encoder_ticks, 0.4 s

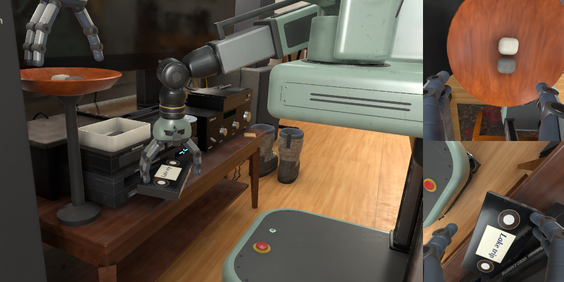R joints -46 71 114 -5 -71 4, 418 179 83, 5 -7 -100, 72 70 -1, 113, tips 0 -65 145, 12 63 147, -12 68 145. L joints 23 102 97 0 -102 67, 526 368 365, 0 0 -100, 0 -100 0, 126, tips 0 75 145, 12 -74 147, -12 -74 147. Torso joints 395. Camera -11 830 417, 42 -85 -30, -89 -46 4
1521,2854,114,1988,1236,2092,113,0,-65,145,12,63,147,-12,68,145,2310,3211,97,2051,891,2811,126,0,75,145,12,-74,147,-12,-74,147,395

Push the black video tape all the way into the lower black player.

1536,2832,70,2018,1268,1652,111,0,-65,146,12,63,147,-12,64,146,2310,3211,97,2050,891,2811,126,0,75,145,12,-74,147,-12,-74,147,395
